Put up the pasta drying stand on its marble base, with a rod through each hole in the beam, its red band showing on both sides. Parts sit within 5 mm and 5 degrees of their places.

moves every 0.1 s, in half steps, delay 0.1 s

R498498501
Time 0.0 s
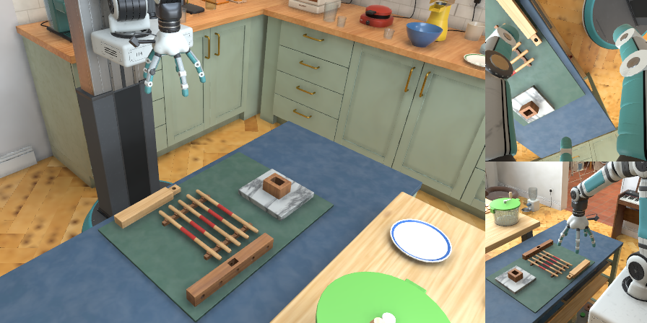C535 R454626528500600500564500577158t500410647i585472647m553573647r447573647l415472647e412508603

Ri502499499l498499499
Ri510497495l490497495
Ri519494489l481494489
Ri518494489l482494489
Ri516495489l484495489
Ri512496491l488496491
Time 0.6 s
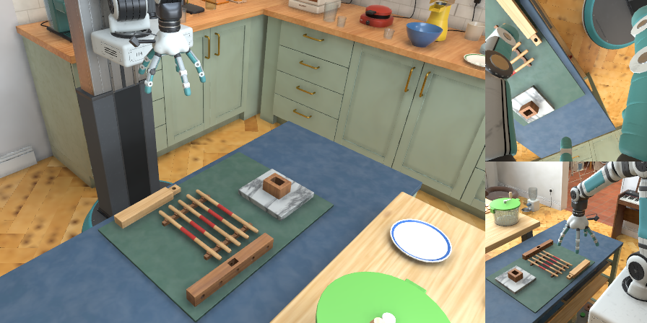C535 R454626528500600500564500577158t500410647i603466637m553573647r447573647l397466637e412508603

hold
hold
Rt500496498i503499497m499499500r501499500l497499497
Rt500499498i501500498m497495501r503495501l499500498
Rt500515505i490503509m491487505r509487505l510503509
Rt500528508i486505512m491487504r509487504l514505512
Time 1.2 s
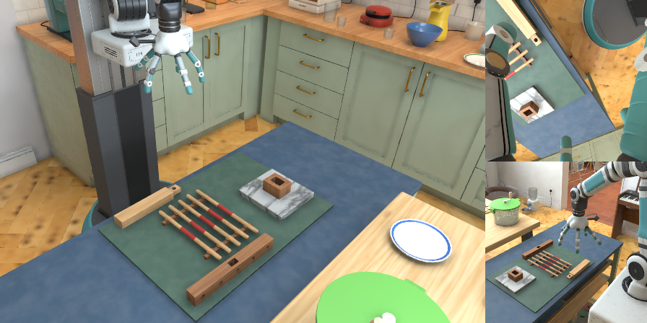C535 R454626528500600500564500577158t500409645i613463629m551569647r449569647l387463629e412508603

Rt500528507i485505511m492489503r508489503l515505511
Rt500528504i494502504m495493501r505493501l506502504
Rt500528501i497501501m496495500r504495500l503501501
Rt500522499i495502502m496495500r504495500l505502502
Rt500514497i493502503m497496499r503496499l507502503
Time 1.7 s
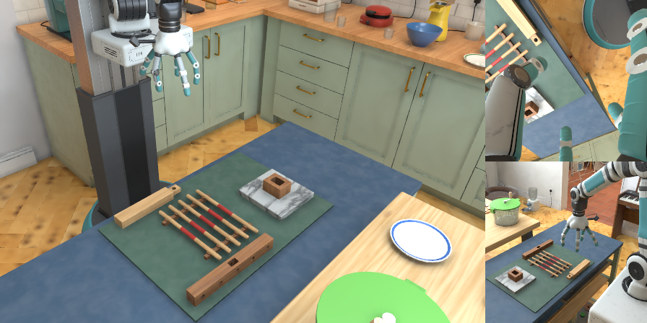C535 R454626528500600500564500577106t500455654i598468640m540555651r460555651l402468640e412508603

Rt500510496i492502504m497496499r503496499l508502504
Rt500510495i492502503m497496499r503496499l508502503
Rt500509495i493502502m497495499r503495499l507502502
Ri495502501m497495499r503495499l505502501
Ri494502501m497496498r503496498l506502501
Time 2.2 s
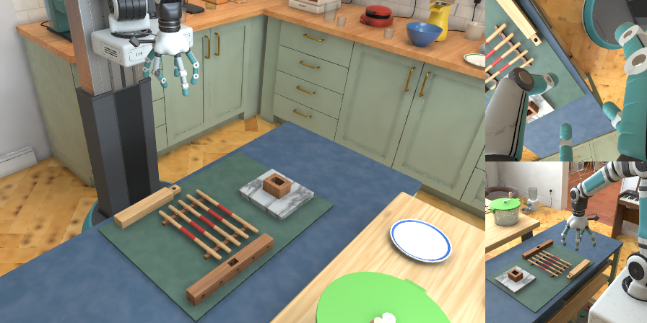C535 R454626528500600500564500577082t500472647i586472645m535548650r465548650l414472645e412508603

Ri494502501m497496498r503496498l506502501
R496498501i494502501m497496498r503496498l506502501
Ri494502501m497497498r503497498l506502501
Rm498498499r502498499
hold
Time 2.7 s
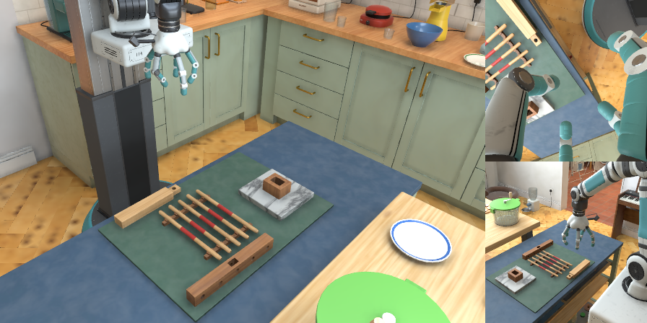C535 R454626528500600500564500577071t500474646i577475647m530542647r470542647l423475647e412508603

hold
B501498500
B503492500
B506484499
B509476498
B511467498
